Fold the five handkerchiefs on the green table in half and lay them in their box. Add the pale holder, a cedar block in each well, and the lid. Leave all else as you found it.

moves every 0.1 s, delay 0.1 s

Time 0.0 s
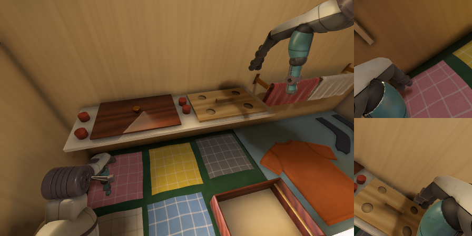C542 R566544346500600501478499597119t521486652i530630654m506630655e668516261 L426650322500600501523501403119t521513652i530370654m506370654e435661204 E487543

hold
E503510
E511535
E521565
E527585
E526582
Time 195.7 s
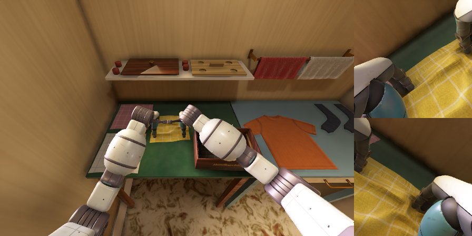C544 R511666395500600501500499600092t521506655i530615656m506623655e597628292 L467666395500600501500501400096t521497654i530384656m506377654e423649268 E500546

Rt500499499i500501499m500498500 Lt500502499m500501500
Rt500497499i500502499m500499500 Li500498499
Rt500496499i500503499 Li500500499m500502500
Ri500502499m500498500
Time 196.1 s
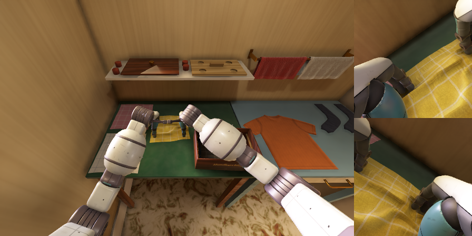C544 R511666395500600501500499600088t521508654i530614656m506620654e597628292 L467666395500600501500501400097t521498654i530383655m506378654e423649268 E500546

hold
hold
hold
Rt500498500
hold
hold
hold
Rt500498500
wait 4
R500502499502500500500e504499498 L500501499502500500500
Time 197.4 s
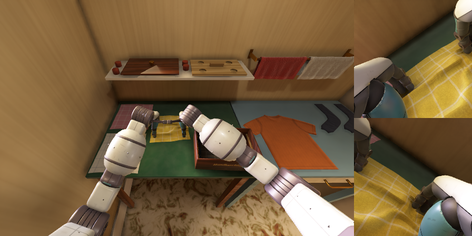C544 R511666395500600501500499600092t521504654i530616655m506619654e597628292 L467666395500600501500501400097t521498654i530383655m506378654e423649268 E500546

R500501498504500500500 L500500499504500500500
R500501498506500500500 L500499498506500500500
R500501498506500500500t500491499i500504500m500501500 L500499499506500500500t500507500i500496500
R500502499505500500500t501487499i500506500m500504500 L500500499505500500500t500509499i500495500m500499500
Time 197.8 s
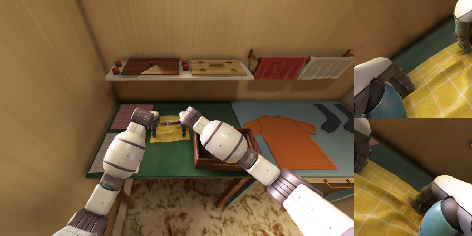C544 R510665395500600507500493600092t521504654i530616655m506618654e598628291 L467665394500600507500507400097t521498654i530383655m506379655e423650266 E500546

Rt501486499 Lt501510499
Rt501489499 Lt501507499
R500503499
hold
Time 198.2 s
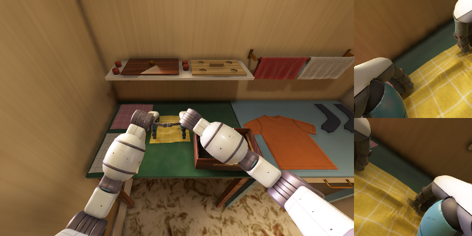C544 R510665395500600509500491600110t521491653i530622655m506622654e599629290 L467665394500600510500510400108t521507653i530378655m506379655e422651264 E500546

Rt501498499
Rt501499499
Rt501500499 Lt501501500
R501503498t501502499 L499502499
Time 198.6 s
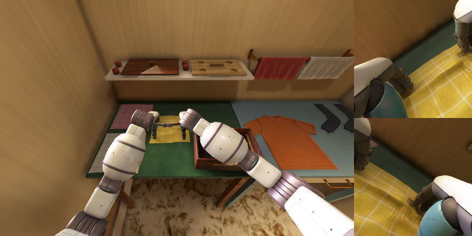C544 R510665395500600509500491600111t521490652i530622655m506622654e599629290 L467665394500600510500510400109t521508653i530378655m506379655e422651264 E500546

R501503496 L499502497
R500502493t500503501 L499502495t501500500
R500502491t500503501 L500502494t500501499
R500503489t500502501 L499502493t500501499
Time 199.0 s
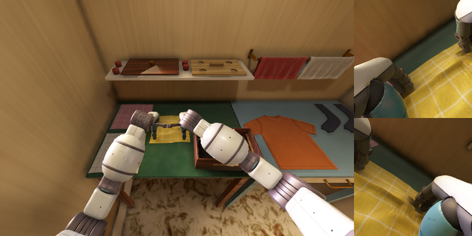C544 R511665393500600509500491600108t521493652i530622655m506622654e600629289 L467665393500600510500510400107t522506654i530378655m506379655e422651263 E500546

R500503489 L499502492
R500503488 L499502492
R500503488 L499502492
R500503488t500497500 L499502492
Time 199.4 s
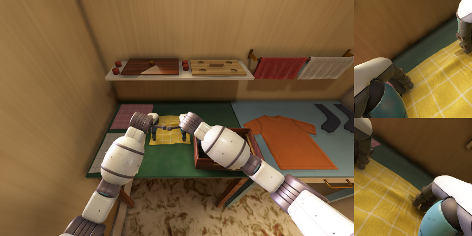C544 R511665389500600509500491600104t521497653i530622655m506622654e601630287 L467665390500600510500510400107t522506653i530378655m506379655e421652261 E500546

R500503487 L499502491
R500503487t500496500 L499502491
R500503488e506501494 L499502492
R500503489t501496499 L499502493
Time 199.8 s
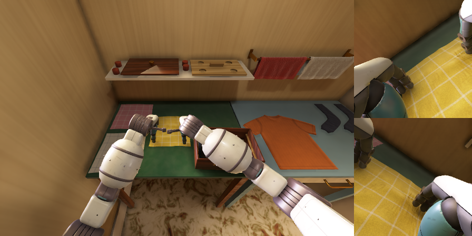C544 R511665384500600509500491600105t521496654i530622655m506622654e602631284 L466665387500600510500510400107t522505653i530378655m506379655e421653258 E500546

R500503490t501496499 L500502493
R500503491 L500502494
R500503493 L500502495t500502500
R500503496 L499502497
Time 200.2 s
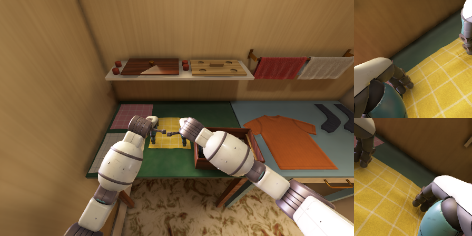C544 R511665381500600510500490600106t521495653i530622655m506622654e604632283 L466665384500600510500510400106t521505653i530378655m506379655e420653256 E500546

hold
hold
Rt500496499 Lt499502500
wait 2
R500501500500500500500 L500500501500500500500
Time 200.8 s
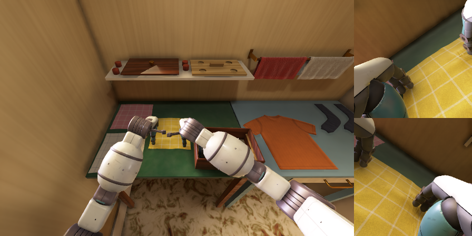C544 R511665381500600509500491600107t521494653i530622655m506622654e604632282 L466665384500600509500509400106t522505654i530378655m506379655e420653255 E500546

R500499501t500503500i500497500m500496500 L500499501t500499500i500504500m500503500
R500497502499500500500t500508500i500494500m500493500 L501497502499500500500t500494500i500507500m500507500
R501495503t500512500i500491499m500490500 L501495502t500490500i500510500m500510500
R501495504499500500500t500512500i500490500m500489500 L501495503499500500500t500490499i500510500m500511500
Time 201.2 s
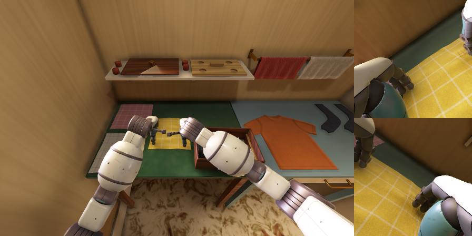C544 R511665381500600508500492600101t521496653i530618655m506618654e604631282 L466665384500600508500508400101t521504654i530383655m506382655e420653256 E500546

R501498504498500500500t500511500i500490500m500489500 L501498503498500500500t500491499i500511500m500511500
R501499504t500511500i500490500m500489500 L501499503t500491500i500511500m500511500
R501500505498500500500t500505500i500496500m500495500 L501500503498500500500t500490500i500505500m500505500
R501500505t500504500i500496500m500496500 L501500503t500496500i500504500m500504500
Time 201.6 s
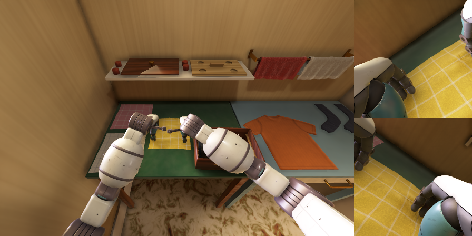C544 R511663382500600506500494600074t522511653i530606655m506604654e603631284 L467663385500600506500506400075t522492653i530396655m506396655e421653259 E500546

R501500505499500500500t500501500m500499500 L501500504499500500500t500497500
R502501506499500500500t500509500i500493500m500497500 L501501504499500500500i500502500
R502501506498500500500t500501500i500498500m500499500 L501501503498500500500t500492500i500506500m500504500
R501500507t500506500i500496500m500497500 L502500504t500498500i500501500m500501500
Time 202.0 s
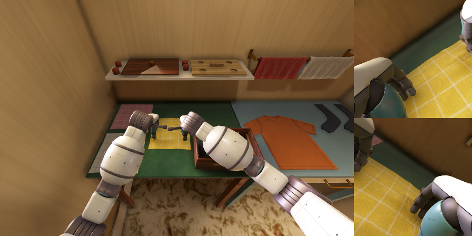C544 R512663384500600504500496600065t522515653i530601655m506601654e603630286 L467663387500600505500505400066t522486653i530400655m506399655e422652261 E500546

R501500507499500500500t500498500i500501500m499500500 L502500504499500500500i500499500
R501501507499500500500t500498500 L501501505499500500500
R502500507m500501500 L501500504
R501500507499500500500 L501501504499500500500
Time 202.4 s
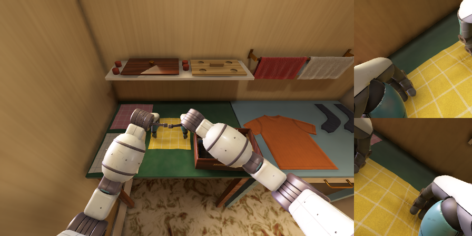C544 R512663387500600502500498600061t522517653i530599655m506600654e602629288 L468663388500600503500503400063t521483653i530401655m506400655e423651263 E500546

R501501506 L502501503
R500501505 L501501503
R500501503 L501500502
L500500501
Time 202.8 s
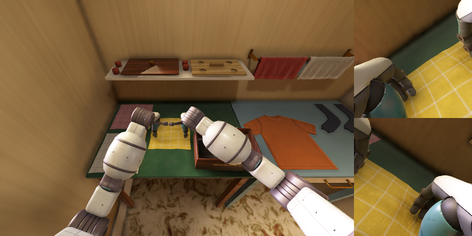C544 R513664389500600501500499600063t521516653i530600655m506600654e601629289 L468663389500600502500502400063t521484653i530400655m506400655e423651265 E500546

hold
hold
R500502500e502498501 L500502500
R500505500 L500504500
R500506500 L500506500
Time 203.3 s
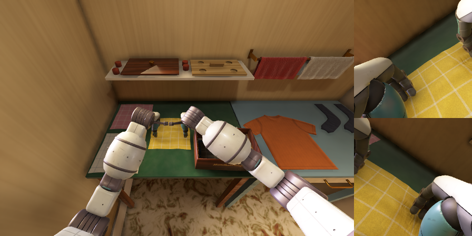C544 R513664390500600502500498600063t521516653i530600655m506600654e601628289 L468663390500600502500502400063t521484653i530400655m506400655e424651265 E500546

R500506500 L500506500
R500505500 L500506500
R500505500 L500506500
R500504500
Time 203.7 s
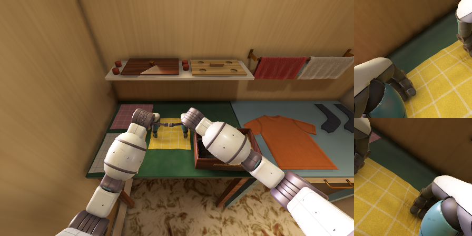C544 R513666390500600502500498600063t521516653i530600655m506600654e601629289 L468666390500600502500502400063t521484653i530400655m506400655e424651264 E500546

hold
Lt500501500
hold
R500504500500500500500
Rt500504500i500496500m500497500 L500503500500500500500t500497500i500504500m500504500
R500504499t500505500i500495500m500495500 L500503499t500495500i500505500m500505500
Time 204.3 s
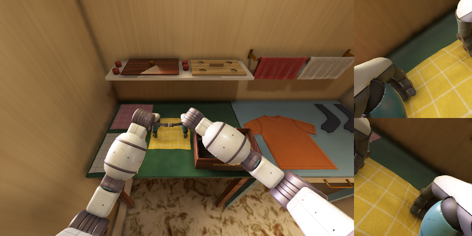C544 R513666390500600501500499600063t521516653i530600655m506600654e601629289 L468666390500600501500501400063t521484653i530400655m506400655e424651265 E500546

Li500505500m500505500
Rt500505500i500495500m500495500 Li500505500m500505500
R501504500501500500500t501505500i500495500m500495500 Lt500496500i500505500m500505500
Ri500495500m500495500 Lt500496500i500505500m500505500
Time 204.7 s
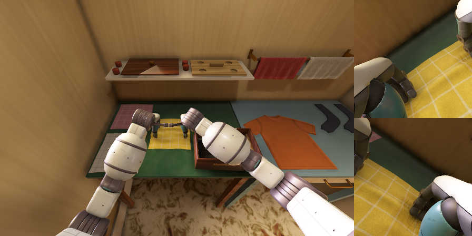C544 R512666390500600501500499600057t521518653i529595655m506596654e601629289 L468666390500600501500501400056t521481653i530406655m506405655e424651265 E500546

Ri500495500m500495500 Lt500495500i500505500m500505500
Rt500505500i500495500m500495500 Li500505500m500505500
Ri500494500m500495500 Lt500494500i500505500m500505500
Rt500506500i500494500m500495500 Li500505500m500505500
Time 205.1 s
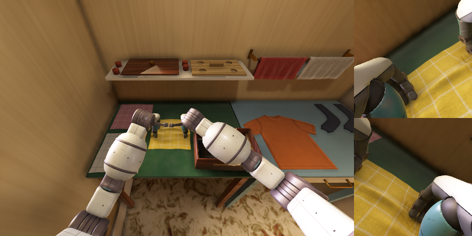C544 R512666390500600501500499600050t521519653i529589655m506589654e601629289 L468666390500600501500501400049t521480653i530412655m506411655e424651265 E500546

Rt500501500i500494500m500495500 Lt500494500i500506500m500505500
Ri500494500m500495500 Lt500493500i500506500m500505500
Ri500494500m500495500 Li500506500m500505500
Ri500494500m500495500 Lt500492500i500506500m500505500
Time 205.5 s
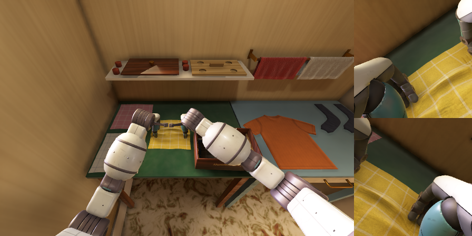C544 R512666390500600501500499600043t521519653i529582655m506583654e601629289 L468666390500600501500501400040t521478654i530418655m506417655e424651265 E500546

Ri500493500m500495500 Lt501492500i500506500m500505500
Ri500493499m500495500 Lt501491500i500506500m500505500
Ri500492499m500495500 Lt501491499i500506500m500505500
Ri500493499m500495500 Lt500490499i500506500m500505500
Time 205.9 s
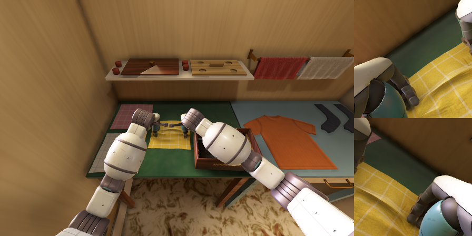C544 R512666390500600502500498600037t521518653i529576655m506577654e601629289 L468666390500600501500501400029t521474654i530425655m506423655e424651265 E500546

Ri500495500m500495500 Lt500490499i500507500m500505500
Ri500495500m500495500 Li500507500m500505500
Ri500495500m500495500 Lt500494500i500508499m500505500
Ri500494500m500495500 Lt500495500i500509498m500505500
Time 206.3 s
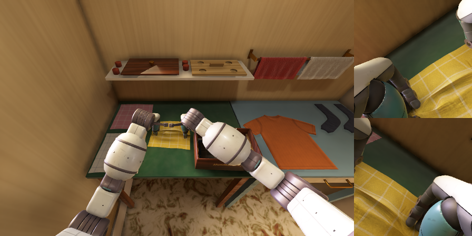C544 R512666390500600501500499600030t521519653i529568655m506571655e601629289 L468666390500600502500502400013t521464653i530431656m506430655e424651265 E500546

Ri500494500m500495500 Lt500494500m500506500
R500503500i500495499m500495500 L500503500t500494500m500506500
Rm500495500 Lt500493500m500506500
R500502501t501512499i500496498m500499499 L500502501t500492499m500504499
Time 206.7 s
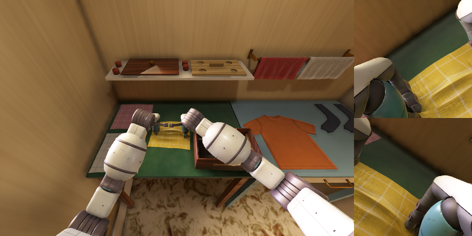C544 R512666390500600502500498600023t521519653i529562655m506565655e601629289 L468666390500600501500501400001t521459654i530439654m506436655e424651265 E500546

Rt502522497i500493497m500496497 Lt500491499
Rt502532494i500489495m500494496 Lt501492498i500502499m500503498
Rt502527494i499491496m500492497 Lt502483495i499509497m500506497
Rt502523494m501493498 Lt503474490i499515494m501509495
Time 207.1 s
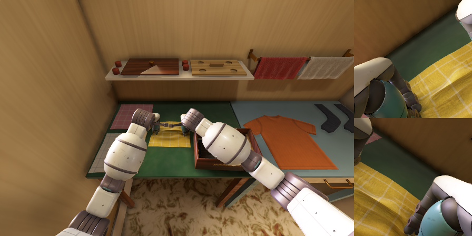C544 R512666390500600502500498600001t522533652i530551650m506560652e601629289 L469666390500600501500501400000t521455654i530439654m506438655e424651264 E500546

Rt503522494i497494497 Lt503474489i499516493m501509495
Rt503521494i496494497
Rt503521494m500497499 Lt504476490
Ri497491496
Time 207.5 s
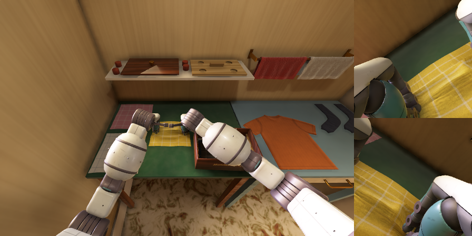C544 R512666390500600502500498600000t520538652i532553652m507555651e601629288 L469666390500600501500501400000t520451652i528439654m506443652e424651264 E500546

Rt504521494i498489495
hold
hold
hold
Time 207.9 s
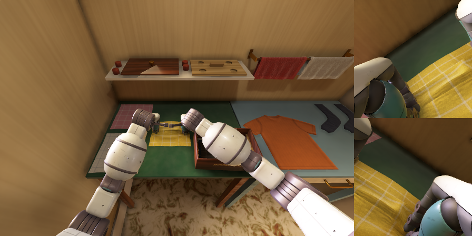C544 R513666390500600502500498600000t520539652i531554652m507555652e601629288 L468666390500600501500501400000t520451652i527439654m506443652e424651264 E500546

Rt503521493i497490495
L499502500
hold
hold
hold
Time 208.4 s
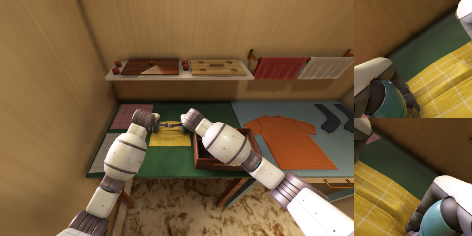C544 R512666390500600502500498600000t519539652i527555652m507555652e601629288 L468666390500600501500501400000t520451652i527439654m506443652e424651264 E500546

R501498500 L500499500
R501495500 L500496500
R500492501 L500493501
R499492500 L500492500
R499492500 L500492500
